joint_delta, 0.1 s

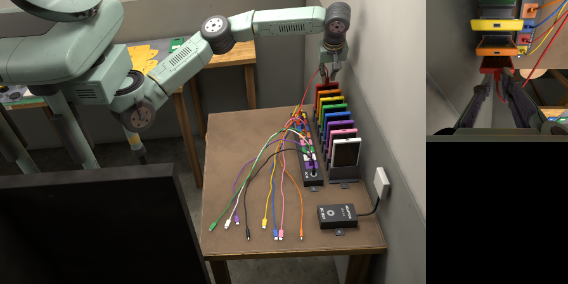R joints -48 110 98 58 85 98 76, 828 280 958, -4 28 -96, -99 -13 0, 21. Torso joints 617. Base. Camera 720 -829 1665, -22 72 -66, 97 17 -15

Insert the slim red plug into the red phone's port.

R511511494500493514490500
